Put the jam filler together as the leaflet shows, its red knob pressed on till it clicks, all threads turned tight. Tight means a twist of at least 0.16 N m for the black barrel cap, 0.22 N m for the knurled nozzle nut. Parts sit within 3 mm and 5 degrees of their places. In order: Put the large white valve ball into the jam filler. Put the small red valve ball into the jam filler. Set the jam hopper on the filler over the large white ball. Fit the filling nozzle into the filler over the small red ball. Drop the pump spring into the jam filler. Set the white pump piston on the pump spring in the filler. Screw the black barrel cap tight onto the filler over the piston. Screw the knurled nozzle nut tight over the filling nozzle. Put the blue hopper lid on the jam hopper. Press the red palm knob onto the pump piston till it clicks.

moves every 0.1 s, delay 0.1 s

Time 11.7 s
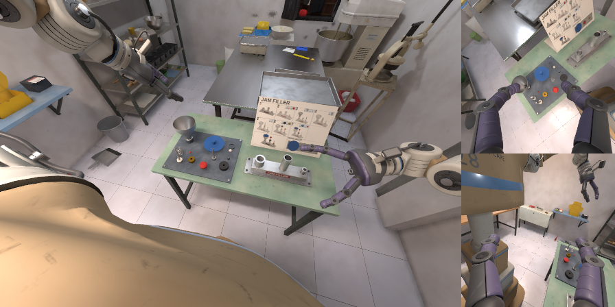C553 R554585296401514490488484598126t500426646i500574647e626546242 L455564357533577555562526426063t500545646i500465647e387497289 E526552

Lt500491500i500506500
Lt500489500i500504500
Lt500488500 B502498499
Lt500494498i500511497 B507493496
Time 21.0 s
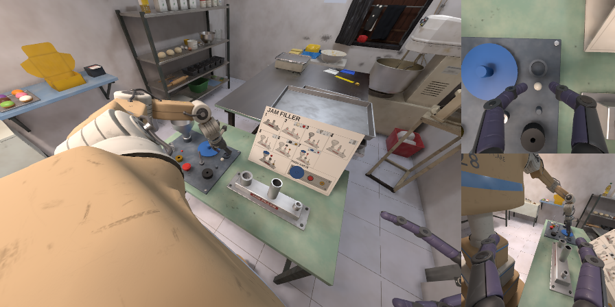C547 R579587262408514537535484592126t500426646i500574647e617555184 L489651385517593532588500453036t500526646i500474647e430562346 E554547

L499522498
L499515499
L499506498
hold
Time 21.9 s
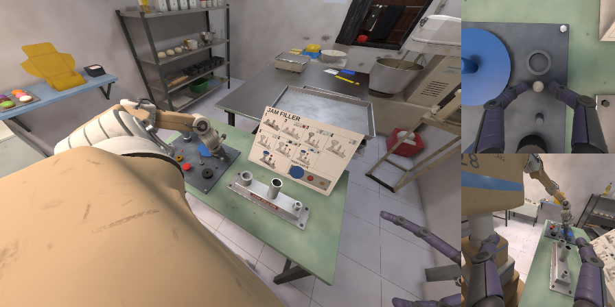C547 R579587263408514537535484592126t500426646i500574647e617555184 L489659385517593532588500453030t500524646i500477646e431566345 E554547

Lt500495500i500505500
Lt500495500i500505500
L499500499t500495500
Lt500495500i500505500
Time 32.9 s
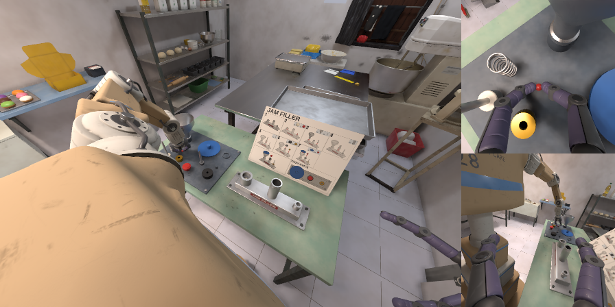C547 R579587263408514537535484592126t500426646i500574647e617555184 L430660402483588544593499537006t500513646i500490646e425550346 E554547

Lt500489496
hold
hold
L500490498499501501500
L503481497499504501500
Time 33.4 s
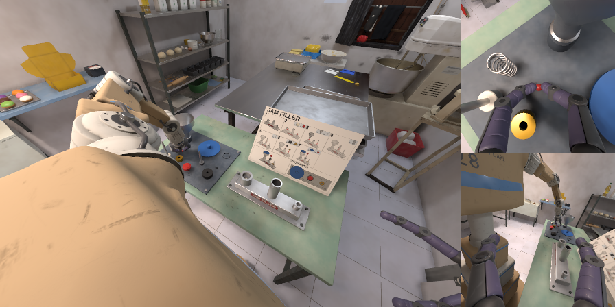C547 R579587263408514537535484592126t500426646i500574647e617555184 L430658401483588544593500536006t500513646i500490646e424549345 E554547

L514478496500511500500t500491497i500513495
L525481493500519500500t500494498i500508497
L534486491500524500500t500495498i500506498
L538490490500526500500i500508497
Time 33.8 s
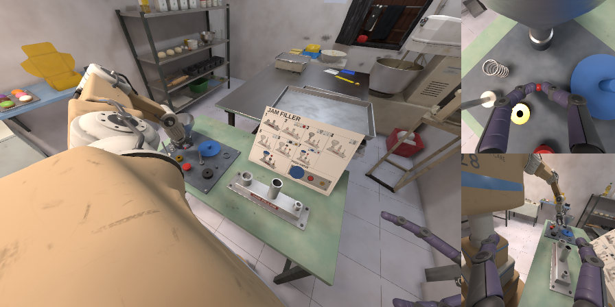C547 R580587262408514537535484592126t500426646i500574647e617555184 L440651400494588546599501512007t500513646i500489646e419544343 E554547

L541491489500526499500t500493497i500509496
L540490489500525499500t500492497i500511495
L542489488500525500500t500495498i500507497
L545490485500525500500
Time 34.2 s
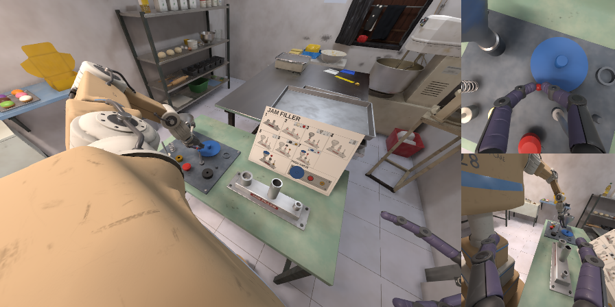C547 R579587262408514537535484592126t500426646i500574647e617555184 L459648395512589545596501473007t500513646i500490646e419543342 E554547

L549489483500524499500
L552487481500525499500
L553487478500524500500
L554487475500523500500
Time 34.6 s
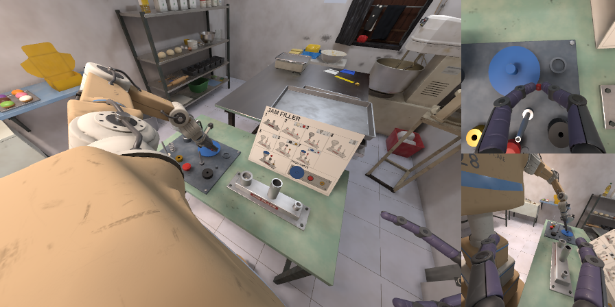C547 R579587262408514537535484592126t500426646i500574647e617555184 L482643387528588538580501440007t500513646i500489646e422545344 E554547

L555487473500521499500
L554487472500520499500e524506513
L554486469500518500500
L552485468500516500500
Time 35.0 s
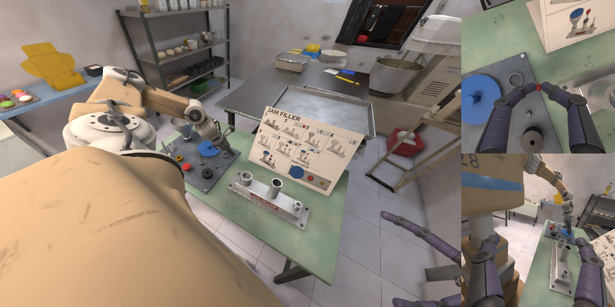C547 R579587262408514537535484592126t500426646i500574647e617555184 L506638375538588528558501419007t500513646i500489646e432547349 E554547

L550487465499514500500
L549487463499512500500
L549486461500510500500
L547486459500509500500e548502508
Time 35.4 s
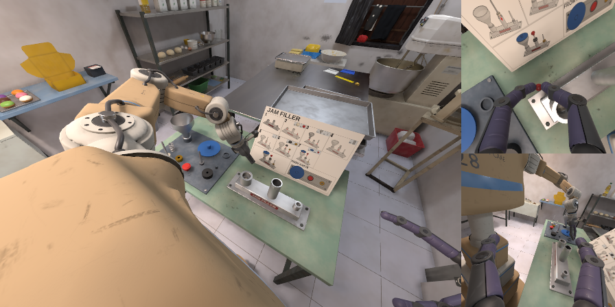C547 R579587262408514537535484592126t500426646i500574647e617555184 L528633360542588520542500409007t500513646i500489646e448550354 E554547

L545486457500508500500e552498505
L543487456500507500500
L537488460500505500500
L531489463500503500500
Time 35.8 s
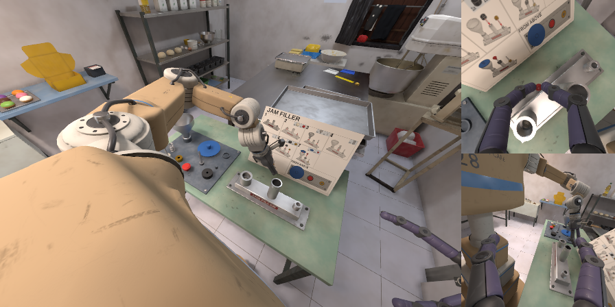C547 R579587262408514537535484592126t500426646i500574647e616555184 L547628342544588515532500405007t500513646i500489646e469549355 E554547

L524491469500502500500
L519493474
L516494477500501500500
L515494479500501500500
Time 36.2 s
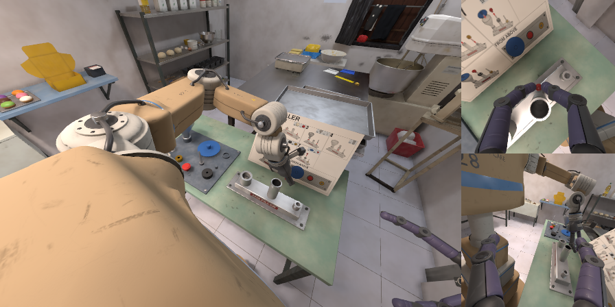C547 R579587262408514537535484592126t500426646i500574647e616555184 L557625331544588514530500405007t500513646i500489646e484549352 E554547

L514495480
L512498481
L515506478500501499500
L517516475
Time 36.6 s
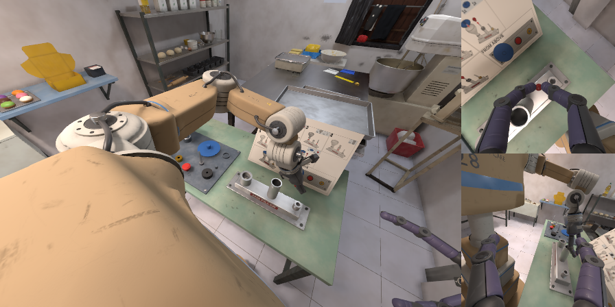C547 R579587262408514537535484592126t500426646i500574647e616555184 L563625322545588514529500404007t500513646i500489646e494550348 E554547

L513529479
L507537486500500500500t500494498i500508497
L502533494t500493497i500510496
L499524498t500492497i500511495
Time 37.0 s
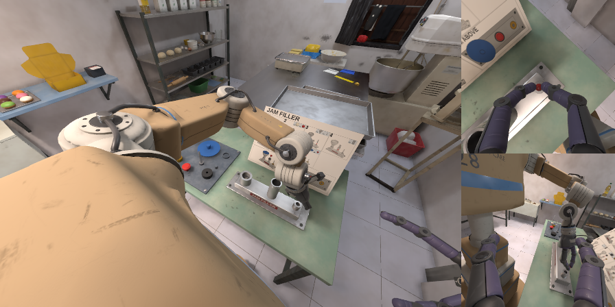C547 R579587262408514537535484592126t500426646i500574647e616555184 L568639316544589514529500404007t500513646i500489646e500559342 E554547

L498512501t500491496i500513494
Lt500495498i500508497
Li500507497
L499498499
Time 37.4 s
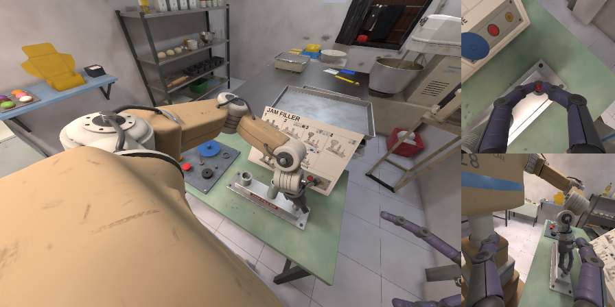C547 R579587262408514537535484592126t500426646i500574647e616555184 L568643316545588514529500404007t500513646i500489646e499561342 E554547

hold
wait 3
L498499500
hold
hold
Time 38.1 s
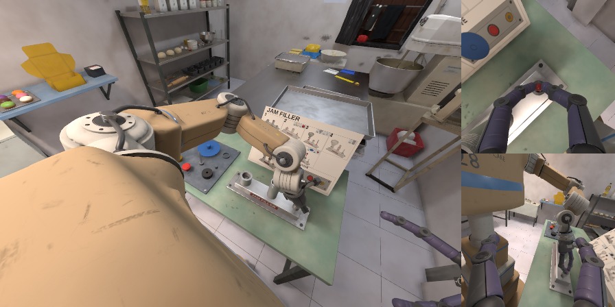C547 R579587262408514537535484592126t500426646i500574647e616555184 L568643316545588514529500404007t500513646i500489646e499561342 E554547

hold
Lt500498499i500504499
Lt500499500i500501500
L499498500500499500500t500502500i500498500
L499496500t500504500i500496500
L499486500t500511500i500488500
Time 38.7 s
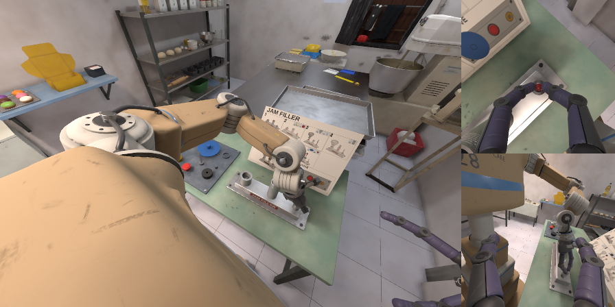C547 R579587262408514537535484592126t500426646i500574647e616555184 L568643316545588514530500405010t500515646i500488647e499561342 E554547

L497474501t500522500i500477500
L492463506t500531500i500468500
L486459512500499500500t500536500i500463500
L476465520500497500500t500538499i500460499
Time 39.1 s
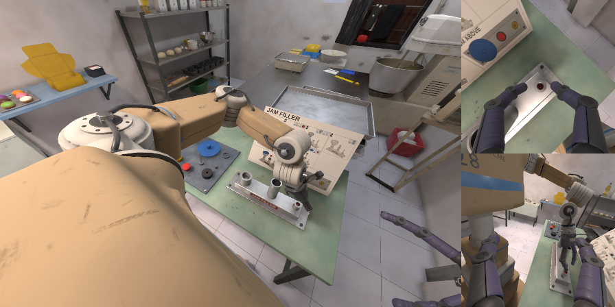C547 R579587262408514537535484592126t500426646i500574647e616555184 L565631318545588514530500405060t500540647i500463647e496553346 E554547

L467472529500496500500t500527500i500468499e468477518
L460483536500495500500
L456491539500493500500t500506499i500492499
L454495540500492501500
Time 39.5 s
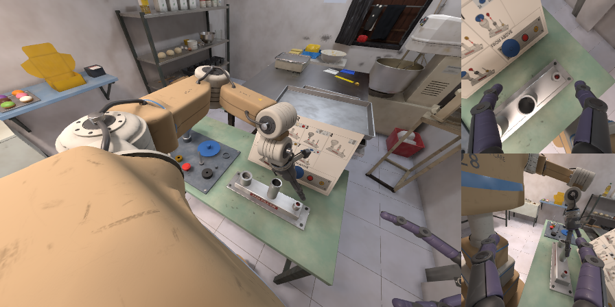C547 R579587262408514537535484592126t500426646i500574647e616555184 L551621331545588517536499407126t500573647i500426647e478546354 E554547

L454495540500491501500
L454495539501489500500
L455495539501488500500
L455495539500487501500
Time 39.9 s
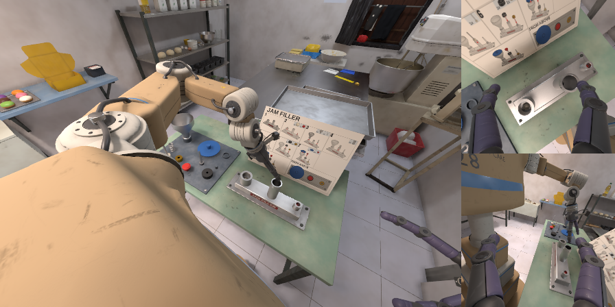C547 R579587262408514537535484592126t500426646i500574647e616555184 L531619349542588524550500413126t500575646i500426646e452545356 E554547

L455495538500487501500
L454494540500487501500
L455494539500488501500
L455494540499488501500
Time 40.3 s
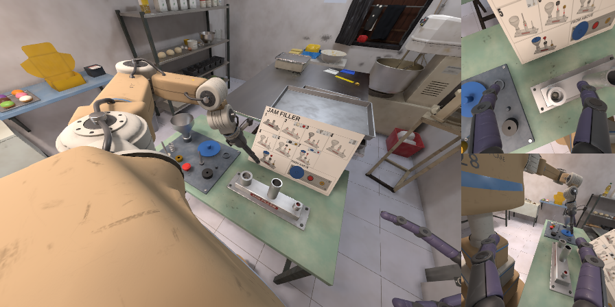C547 R579587262408514537535484592126t500426646i500574647e617555184 L511617366536588530565500424126t500575646i500426646e432543350 E554547

L455493539499488501500
L456493539499488502500
L455493539499489502500
L454493539500489501500
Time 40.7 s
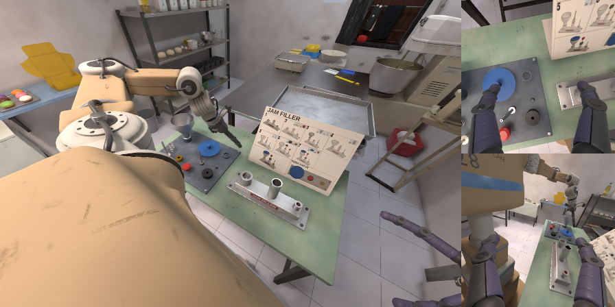C547 R579587262408514537535484592126t500426646i500574647e617555184 L491615384528590534577499437126t500575646i500426646e420541343 E554547

L453493538500488501500
L454492537499487502500
L454492536498487502500
L454491534499485501500
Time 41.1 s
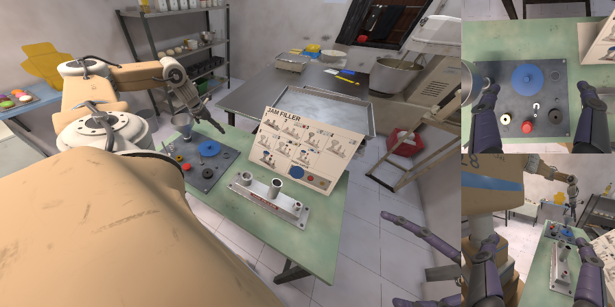C547 R579587262408514537535484592126t500426646i500574647e617555184 L471613401521591536588500452126t500575646i500426646e416540340 E554547

L452490534499482501500
L452490533498480502500
L454491532498479502500
L459492529499479501500
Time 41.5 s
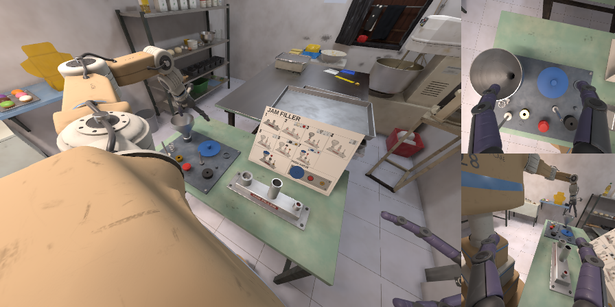C547 R579587262408514537535484592126t500426646i500574647e617555184 L449610416510592537597499477126t500575646i500426646e420540343 E554547

L464493526499479501500
L474500519499483501500
L481508514499486501500
L489515507500492502500
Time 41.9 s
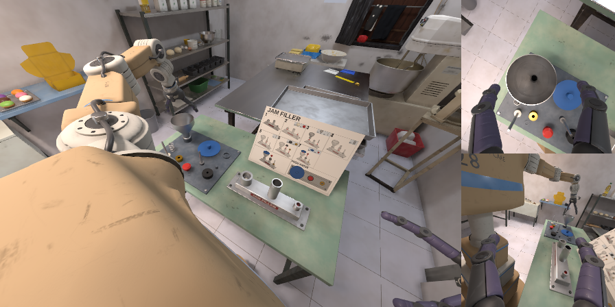C547 R579587262408514537535484592126t500426646i500574647e617555184 L434609426500594535600499504126t500575646i500426646e431541349 E554547

L496518502501497502500
L499512499501499501500
hold
hold
